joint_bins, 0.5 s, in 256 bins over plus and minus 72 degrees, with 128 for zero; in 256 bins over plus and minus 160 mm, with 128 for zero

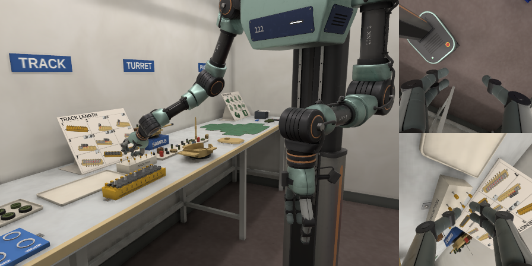R joints -6 29 67 -25 -61 59, 354 -646 103, 8 -77 -64, 71 -40 57, 14, tips 0 -16 146, 12 15 147, -12 15 147. L joints -13 -1 101 -1 -91 -131, 333 234 103, -4 1 -100, 65 76 -2, 62, tips 0 40 146, 12 -39 147, -12 -39 147. Torso joints 945. Base. Camera 861 568 441, -59 -78 -20, -80 61 -3

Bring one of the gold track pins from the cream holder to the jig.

134 124 113 121 137 132 29 128 128 128 128 128 128 128 128 128 128 128 128 128 128 128 124 128 128 128 128 128 128 128 128 128 128 128 128 128
